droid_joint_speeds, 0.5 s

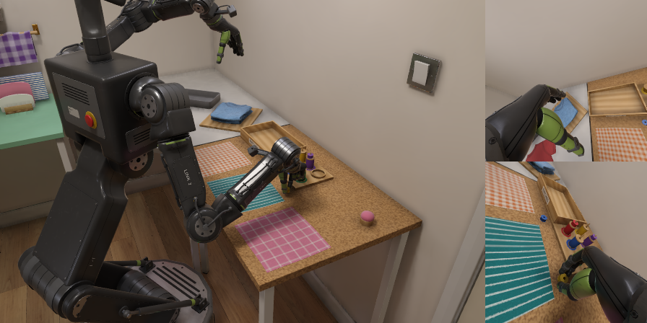R joints -12 24 36 119 52 -88 -31, 343 -401 29, 1 1 -100, 95 32 1, 13, tips 16 31 125, 24 58 126, 6 61 126, -10 42 58, -21 41 53. L joints 111 7 -80 88 73 -98 79, 480 -63 366, 0 0 -100, -100 0 0, 96, tips 15 12 123, 21 -106 124, 4 -106 125, -13 -107 122, -28 -104 102. Torso joints 398. Base. Camera -513 -910 731, 66 53 -52, 62 -78 -1

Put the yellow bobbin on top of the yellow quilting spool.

[0.34, 0.22, -0.11, 0.14, -0.03, -0.29, 0.49, 1.00, 0.000, 0.000, 0.000, 0.000, 0.000, 0.000, 0.000, 0.000, 0.000, 0.000, 0.000, 0.000, 0.000, 0.000, 0.000, 0.00, 0.00, 0.00, 0.00, 0.00, 0.00, 0.00, 0.00, 0.000, 0.000, 0.000, 0.000, 0.000, 0.000, 0.000, 0.000, 0.000, 0.000, 0.000, 0.000, 0.000, 0.000, 0.000, 0.000, 0.000, 0.000, 0.000]
